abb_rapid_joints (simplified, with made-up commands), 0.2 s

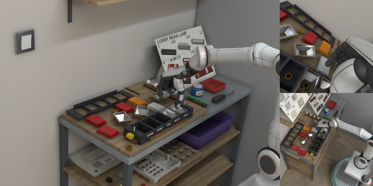R joints 8 0 111 3 38 -29, 628 -28 109, 2 0 -100, 100 6 2, 47, tips 22 19 177, 22 113 178, 9 62 105, -14 57 94, -30 55 84. Torso joints 384. Camera -462 1258 969, 63 -63 -45, -68 -73 7
MoveAbsJ [7.7,-0.1,111.0,3.3,37.5,-29.2], v10, fine, tool0;
g_MoveTo 46.8;
Set_thumb [22.0,19.2,176.9];
Set_index [21.6,113.1,178.2];
Set_middle [8.8,61.5,105.4];
Set_ring [-14.3,56.9,93.7];
Set_little [-30.2,55.2,84.2];
Set_torso [383.6];

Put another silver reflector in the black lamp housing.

MoveAbsJ [9.9,7.4,103.5,3.4,37.7,-29.4], v300, fine, tool0;
g_MoveTo 34.9;
Set_thumb [22.0,25.9,176.4];
Set_index [22.1,105.9,177.8];
Set_middle [8.8,61.5,103.9];
Set_ring [-14.3,57.4,92.1];
Set_little [-30.0,55.6,83.3];
